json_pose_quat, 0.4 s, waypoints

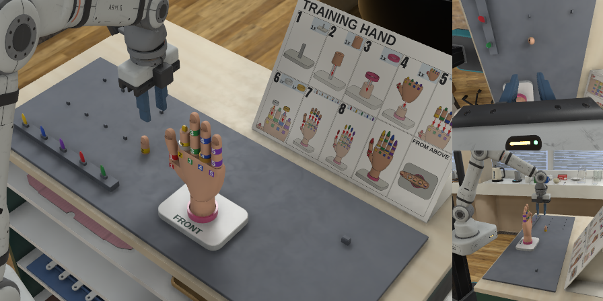R 515 225 1041, 0 -1 -100, 98 22 0, 33. Camera -10 -684 1906, 44 58 -68, 79 -61 0
{"arm": {"position": [0.515, 0.225, 1.041], "rotation": [0.003, 0.624, 0.781, -0.001], "gripper": 0.033}}

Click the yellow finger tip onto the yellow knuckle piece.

{"arm": {"position": [0.519, 0.278, 0.969], "rotation": [-0.001, 0.624, 0.781, -0.001]}}
